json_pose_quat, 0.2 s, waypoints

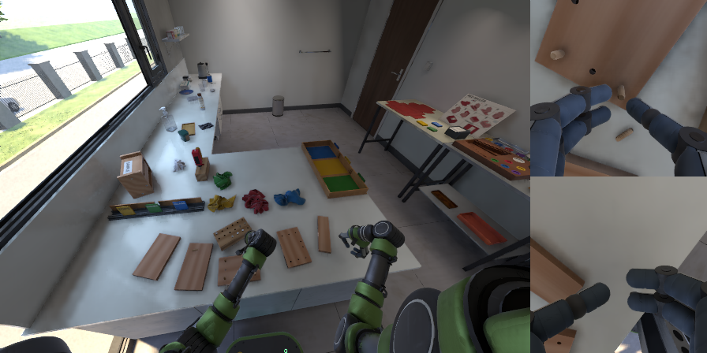R 434 -438 904, -3 -1 -100, -82 -58 3, 14, tips 0 -16 130, 12 15 130, -12 14 130. L 470 4 880, -1 2 -100, 88 47 0, 13, tips 0 16 145, 12 -15 147, -12 -14 147. Base. Head -6 43. Camera 116 -10 1710, 72 -7 -69, -10 -99 0
{"right": {"position": [0.434, -0.438, 0.904], "rotation": [0.011, 0.888, -0.459, -0.012], "gripper": 0.014, "thumb": [0.000, -0.016, 0.130], "index": [0.012, 0.015, 0.130], "middle": [-0.012, 0.014, 0.130]}, "left": {"position": [0.470, 0.004, 0.880], "rotation": [0.010, -0.514, -0.857, -0.004], "gripper": 0.013, "thumb": [0.000, 0.016, 0.145], "index": [0.012, -0.015, 0.147], "middle": [-0.012, -0.014, 0.147]}, "base": [0.000, 0.000, 0.000], "head": [-0.103, 0.756]}

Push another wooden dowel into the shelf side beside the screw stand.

{"right": {"position": [0.434, -0.437, 0.904], "gripper": 0.013, "thumb": [0.000, -0.016, 0.129], "index": [0.012, 0.015, 0.131]}, "left": {"position": [0.456, 0.002, 0.881], "rotation": [-0.029, -0.513, -0.856, -0.052], "index": [0.012, -0.015, 0.146]}, "base": [0.000, 0.001, 0.000]}
